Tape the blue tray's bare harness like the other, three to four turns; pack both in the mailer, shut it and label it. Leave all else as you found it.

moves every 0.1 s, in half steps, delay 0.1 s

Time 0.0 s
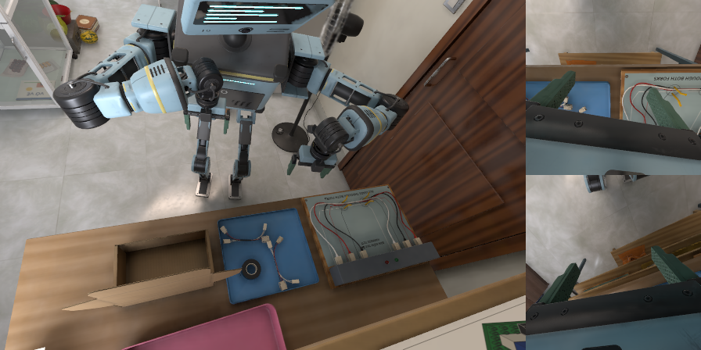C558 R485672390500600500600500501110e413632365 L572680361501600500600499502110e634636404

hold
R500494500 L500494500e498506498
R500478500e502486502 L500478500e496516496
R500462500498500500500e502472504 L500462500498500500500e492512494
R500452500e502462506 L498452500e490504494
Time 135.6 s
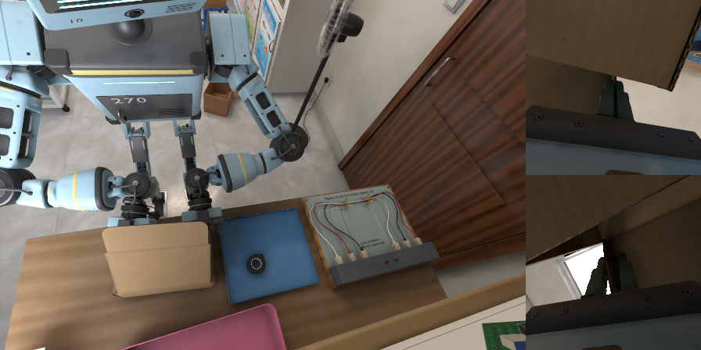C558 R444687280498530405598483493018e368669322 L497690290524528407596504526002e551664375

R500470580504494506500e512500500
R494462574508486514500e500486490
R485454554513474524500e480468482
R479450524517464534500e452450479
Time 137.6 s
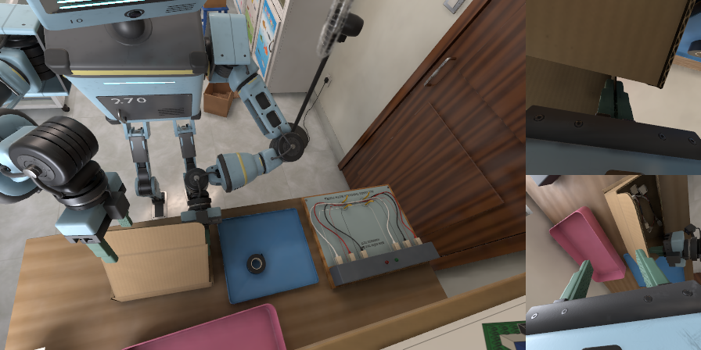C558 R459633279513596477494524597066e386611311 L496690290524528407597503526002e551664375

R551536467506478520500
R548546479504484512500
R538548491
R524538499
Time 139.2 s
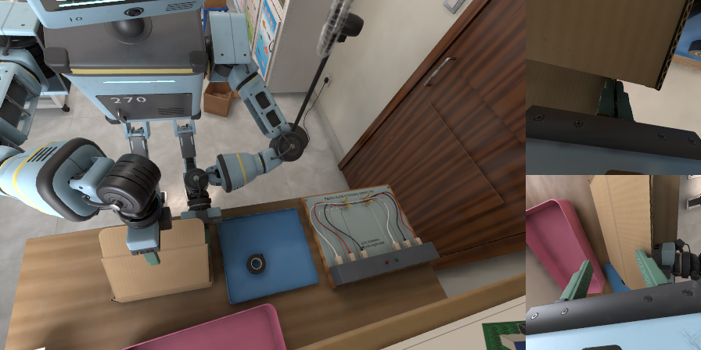C558 R468650286504598483479518596066e393619312 L496690291524527407597503526002e551664375

R496550518496500498500
R498552510494500498500
R500552500492500498500
R502548492490500498500
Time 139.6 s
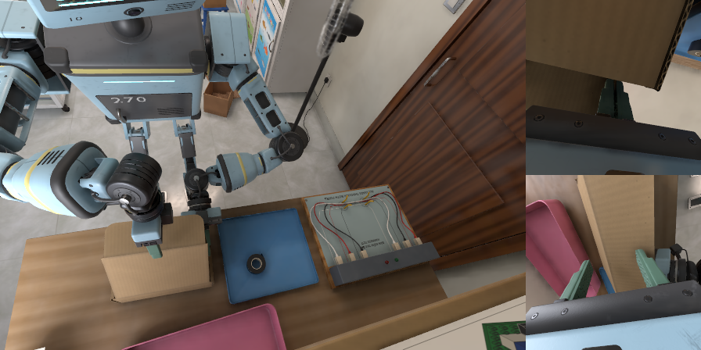C558 R467660290505598480479521596066e390626311 L496690290524527407597503526002e551664375

R504544486490500498500
R504538480490500498500e494510498
R505534476490500498500
R505528472490500498500
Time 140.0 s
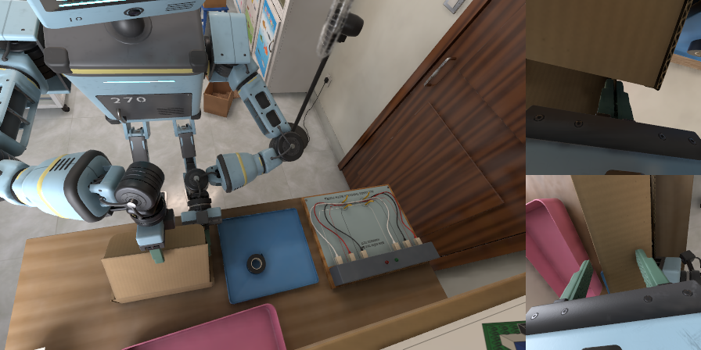C558 R468669287506596472479529594066e388629310 L497690290524527407597502526002e551664375

R505522474492500498460
R504514482494500500460
R504506490496500500461
hold
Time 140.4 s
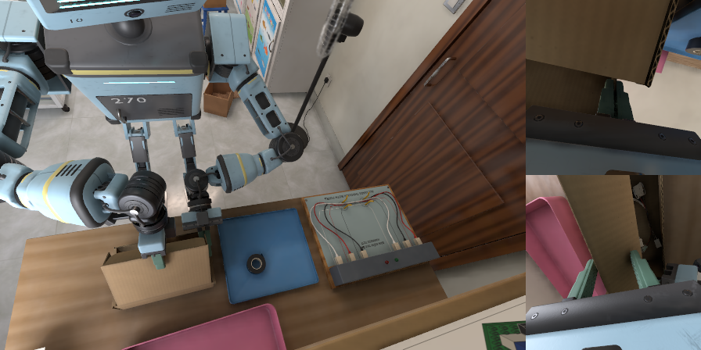C558 R468671283507595468479533592031e389630311 L497690290526528407596501527002e551664375

hold
R502506504
hold
hold
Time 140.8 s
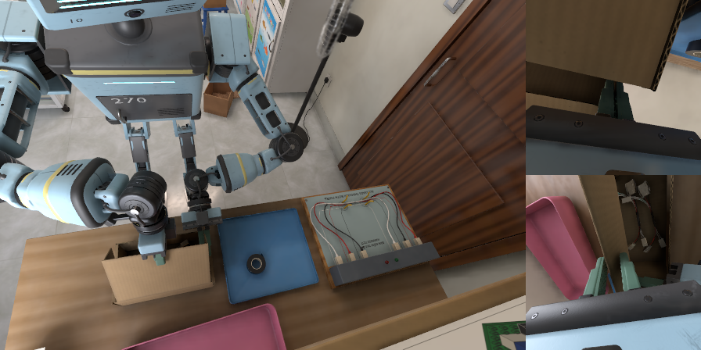C558 R469671283507594467480533592021e389630311 L497691290525528407596502527002e551665375

L498500504504500500510
R502508502 L494496514e502494498
L491488534e506494502
L485478558e508500508
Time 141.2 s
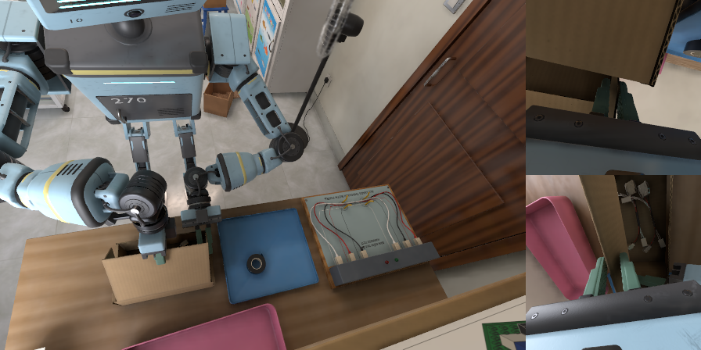C558 R468671284507594467479533592021e389630311 L496689294525529408596502527012e551664375

L490468572504500496488e512498512
L512458568514500486500e522478509
L541454551525500473500e536454509
L573450528535502463500e548430513
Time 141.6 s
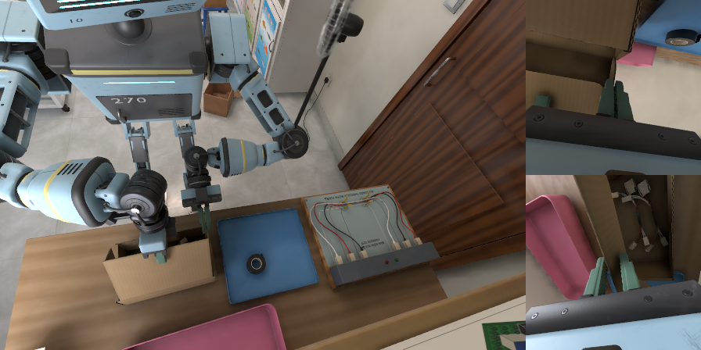C558 R469670284508594468479533592020e389629311 L498681308527536411596490525002e556659378

R494514496498502500500 L592454512543504457500e552418517
R492514502492502500500 L596458506549504455500e548416519
R490518512482502498500 L592460504551506457500e538420519
R493524524472500495497 L578464500551512465500e528426517
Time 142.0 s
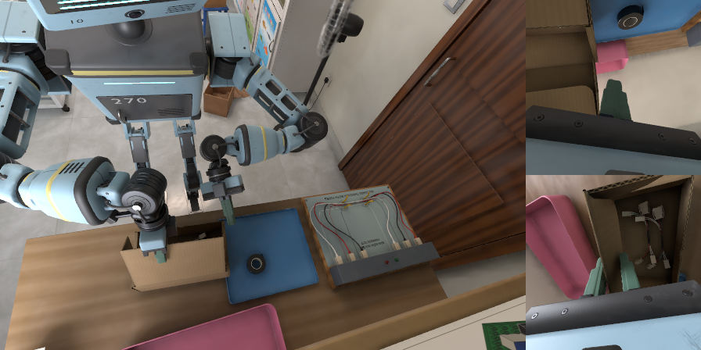C558 R468672285509592461480540590020e387631310 L517672310537555425588454510000e566642382

R494524520478498495508 L548480499536508479500
hold
R500504498498500502500 L502500498502500500500
R500504498500500502490
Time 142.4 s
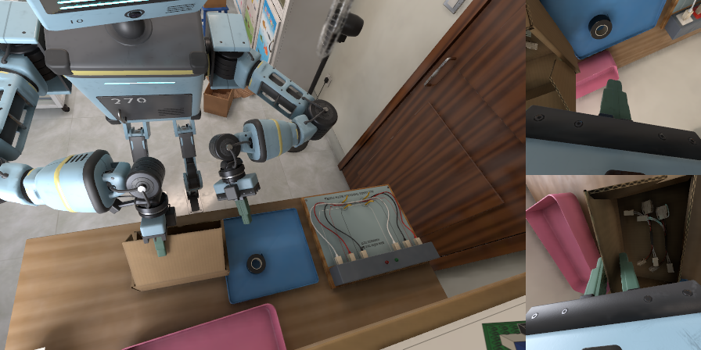C558 R468675288511587452481550585019e385633310 L523670310540563433584446499000e568636383

L500500500500500500500
R498504498502500502505
R500506498500500502509
hold
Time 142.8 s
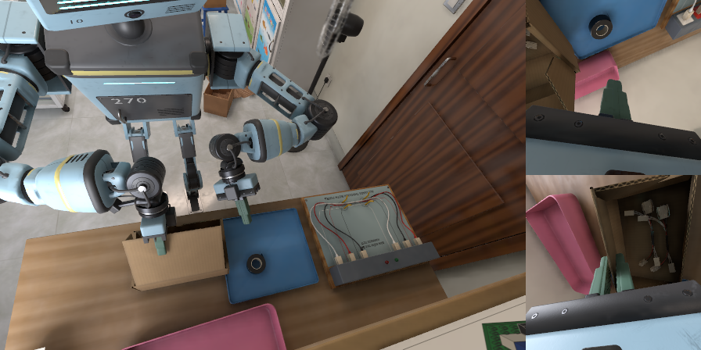C558 R468675288511587451481550585020e385633310 L523670310540563433584446499000e568636383

R500504498
R500500500500500500500
hold
hold
hold
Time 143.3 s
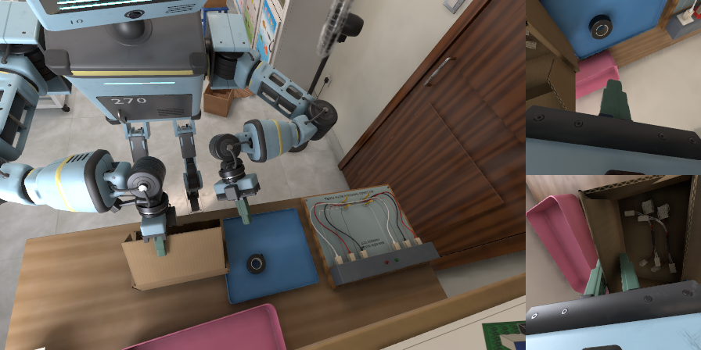C558 R468675288511587451481550585020e385633310 L523670310540563433584446499000e568636383

hold
R486502494
R472502493
R462502491
R462502491
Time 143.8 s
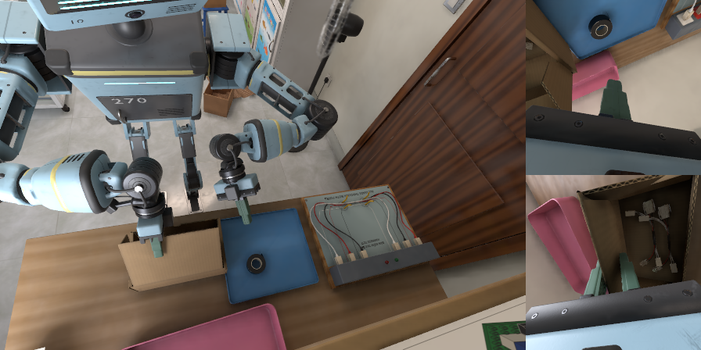C558 R464675287511587451481550584020e380633310 L523670310539563433584446499000e568636383

R464500491
R470500493
R482500494
hold
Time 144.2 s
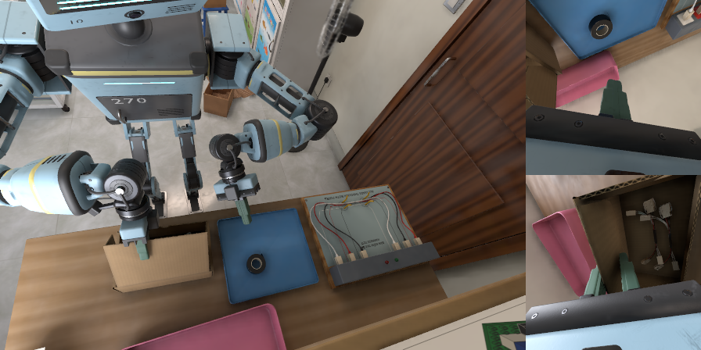C558 R457675285511587451481550585020e374633310 L523670310539563433584446499000e568636383

hold
hold
R498502504498500500500
R498506510496500500500
R496516520492500498500
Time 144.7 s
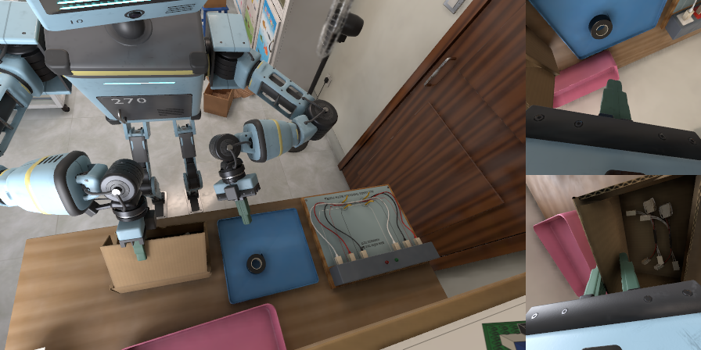C558 R456675286511586451481550584020e373634310 L523670310540563433584446499000e568636383

R495524526486500496500
R493532528478500497500
R493538530470500495500
R493542528468500495500e500526504
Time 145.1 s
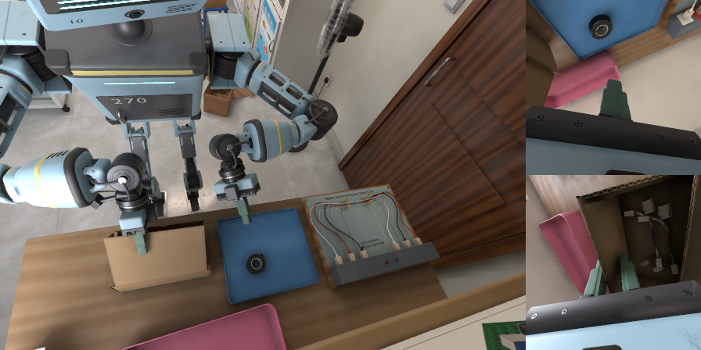C558 R455680291513578439483562577020e372638310 L523670310539563433584446499000e568636383

R495540522470500495500
R496534516478500495500
R496528512486500496500
R498520506492500498500
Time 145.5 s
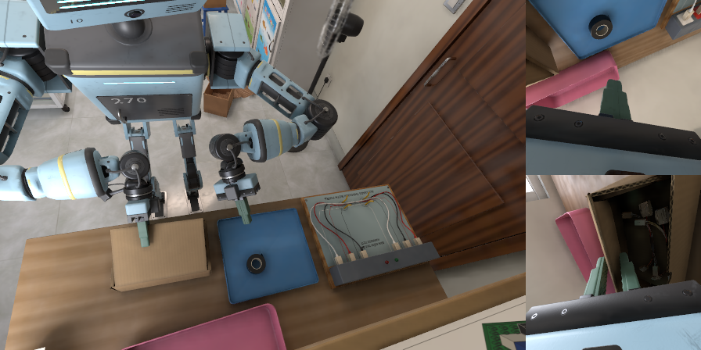C558 R454686295517564425487577562020e373643311 L523670310539563433584446499000e568636383

R498512502
hold
hold
R498510504514500504500
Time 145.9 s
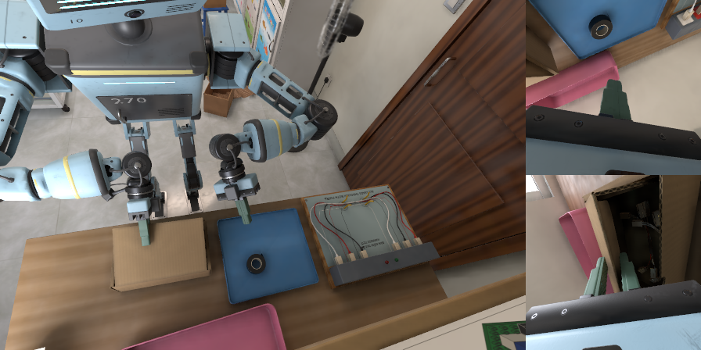C558 R454688296517561423487579560020e373644311 L523670310540563433584446499000e568636383

R496514510528500507509
R496512514542500509500
R494514518554500513518
R496508520558500513500
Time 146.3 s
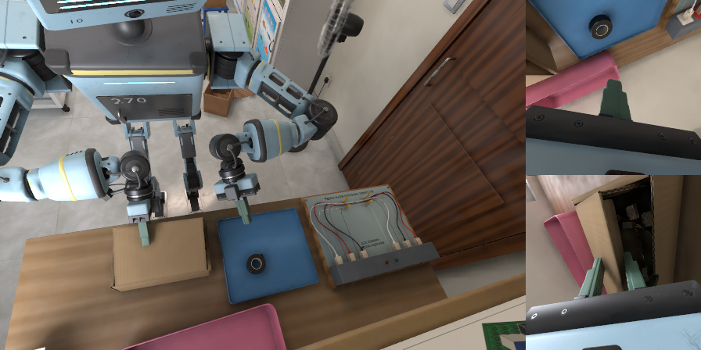C558 R454690298513578439483563576037e372643311 L523670310539563433584446499000e568636383

R496504520558500513515e502486496
R497506522554500511500
R496510518544500509511
R496520516532500507500
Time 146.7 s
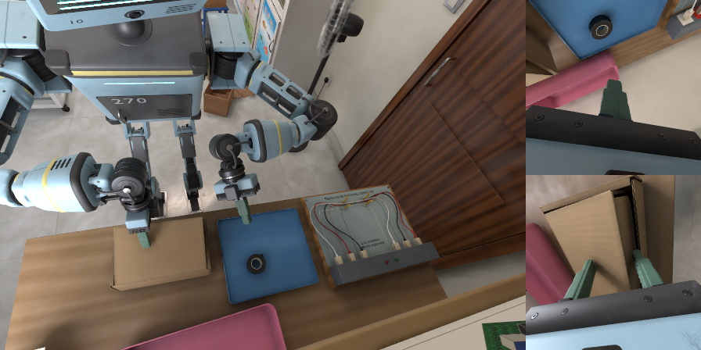C558 R453691303506597474479526594065e373642311 L523670310540563433584446499000e568636383

R498526510518500504503
R498528508508500502500
R498526504 L500500500502502500500
R498522502 L496502496506510502500
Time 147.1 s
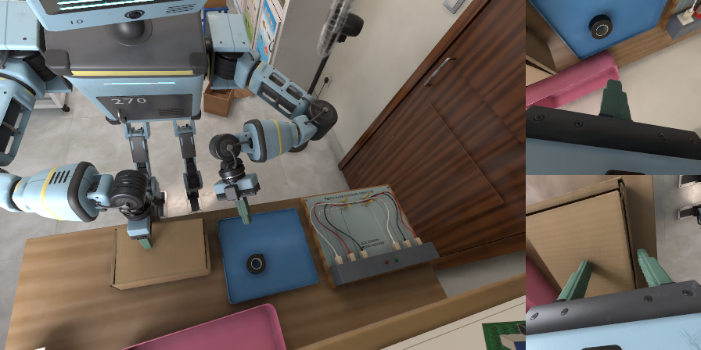C558 R452695305503599486479514597071e373644311 L523670310539563433584446498000e568636383

R500518500 L494504490512520502500
R500514500 L488506484522532503500
R500508500 L484506480530544505500
R500490500 L481506478534550507500
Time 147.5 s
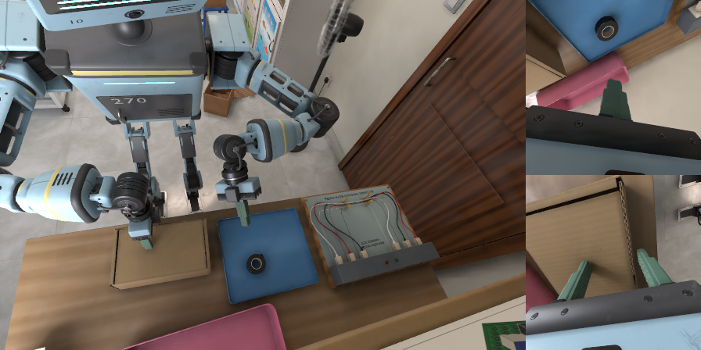C558 R452697305503599485479515597071e373645312 L520671308526572436583449476000e570633386

R498468498 L482508480534554507500
R490442486498502498500 L482506480534556507500
R477430471492502498460 L482506484536556507500
R455452443482504494460 L482506484536554505500e481484466
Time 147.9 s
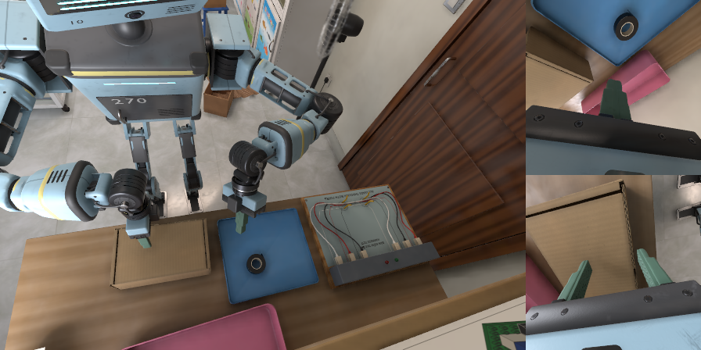C558 R451689303504599484480516597071e371640311 L517672303498588452567466434000e569630384

R434478415472508493461 L484506484536554505500e473486457
R424494402468508493500 L484506486534552505500
R424494400466506493500 L486504488532548505500
R424494402466502493500e416496522 L492504492524538503500
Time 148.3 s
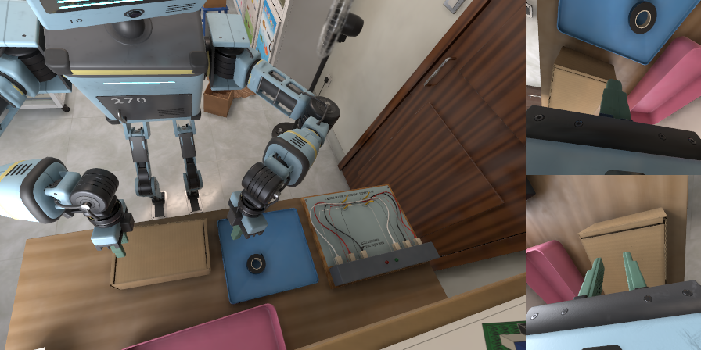C558 R437684285507593464485536592028e354638313 L513674300480596481536490407000e563629374

R424492404468500493500e423492524 L494502496514524504500
R424492404470498495500 L496500498508512502500
R424492404472498495500
R424492404472496497500
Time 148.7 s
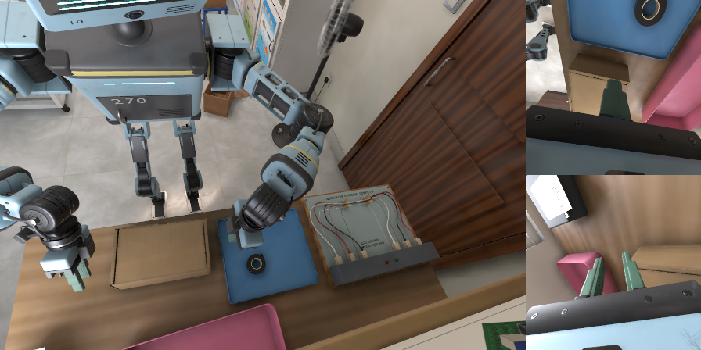C558 R421682263512582444487557581028e338637318 L512674299476597495521500402000e559629370

R426492408474494499500 L502502500
R430492414478492499500
R438494423482492498500
R455496443488494498500e482494510
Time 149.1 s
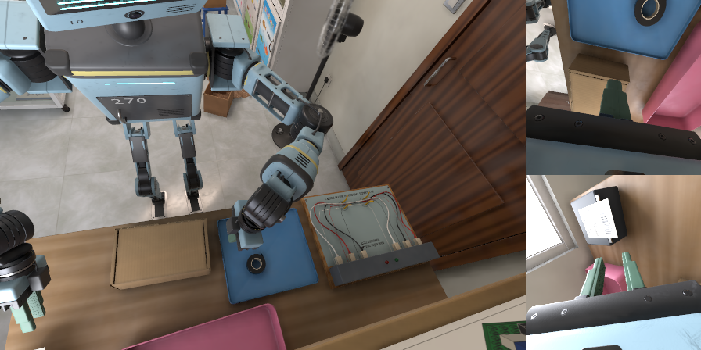C558 R405680244516571431485571569028e330638323 L512674299476597495521500402000e559629370

R469496463492498500500
R486496482
R496500496498500500500
hold
